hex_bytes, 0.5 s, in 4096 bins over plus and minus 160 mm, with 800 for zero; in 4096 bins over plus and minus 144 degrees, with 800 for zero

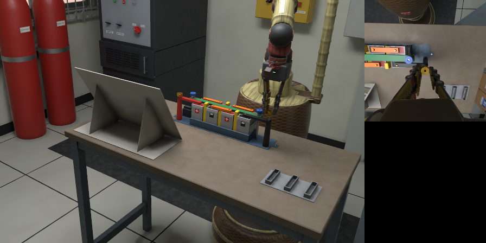R 347 549 1315, -1 100 0, 86 1 -51, 22. Base. Camera 713, 1 42 91, 100 -2 0

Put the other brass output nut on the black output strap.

8037FC843800800800EBC800800800
